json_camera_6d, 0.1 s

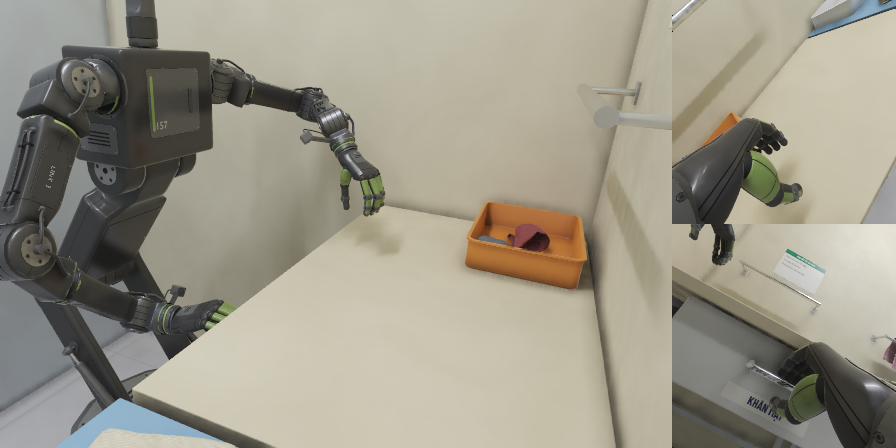R -194 233 995, 79 61 11, 58 -67 -47, 31, tips 15 24 124, 21 70 126, 4 70 126, -13 70 122, -28 72 110. L 52 -40 1174, 0 96 27, -66 -20 72, 60, tips 15 -9 124, 21 -84 125, 4 -84 125, -12 -85 122, -28 -87 110. Base. Camera 1293, 5 -94 -34
{"right": {"position": [-0.194, 0.233, 0.995], "rotation": [0.217, -0.431, 0.876, 0.579, -0.665, -0.472], "gripper": 0.031, "thumb": [0.015, 0.024, 0.124], "index": [0.021, 0.070, 0.126], "middle": [0.004, 0.070, 0.126], "ring": [-0.013, 0.070, 0.122], "little": [-0.028, 0.072, 0.110]}, "left": {"position": [0.052, -0.040, 1.174], "rotation": [-0.752, 0.183, -0.634, -0.660, -0.202, 0.724], "gripper": 0.060, "thumb": [0.015, -0.009, 0.124], "index": [0.021, -0.084, 0.125], "middle": [0.004, -0.084, 0.125], "ring": [-0.012, -0.085, 0.122], "little": [-0.028, -0.087, 0.110]}, "base": [0.000, 0.000, 0.000]}

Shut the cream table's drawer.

{"right": {"position": [-0.202, 0.224, 0.997], "rotation": [0.214, -0.433, 0.876, 0.583, -0.663, -0.470], "gripper": 0.036, "thumb": [0.015, 0.023, 0.124], "index": [0.021, 0.070, 0.126], "middle": [0.003, 0.079, 0.127], "ring": [-0.013, 0.077, 0.123], "little": [-0.028, 0.072, 0.110]}, "left": {"position": [0.053, -0.039, 1.173], "rotation": [-0.752, 0.183, -0.634, -0.660, -0.203, 0.724], "gripper": 0.060, "thumb": [0.015, -0.009, 0.124], "index": [0.021, -0.084, 0.125], "middle": [0.004, -0.084, 0.125], "ring": [-0.012, -0.085, 0.122], "little": [-0.028, -0.087, 0.110]}, "base": [0.000, 0.000, 0.000]}
